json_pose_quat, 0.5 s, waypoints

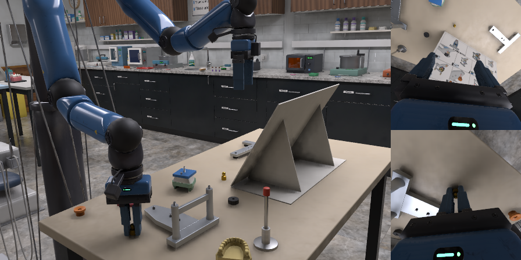R 462 -427 15, 0 0 -100, -92 -38 0, 14. L 624 -39 301, 0 0 -100, 0 100 0, 94. Base. Camera 884 -1060 439, -36 90 -25, 93 37 -4
{"right": {"position": [0.462, -0.427, 0.015], "rotation": [0.001, -0.831, 0.556, 0.000], "gripper": 0.014}, "left": {"position": [0.624, -0.039, 0.301], "rotation": [0.000, 0.000, -1.000, 0.000], "gripper": 0.094}, "base": [0.000, 0.000, 0.000]}

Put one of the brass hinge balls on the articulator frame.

{"right": {"position": [0.525, -0.421, 0.115], "rotation": [0.000, -0.903, 0.430, 0.000], "gripper": 0.000}}
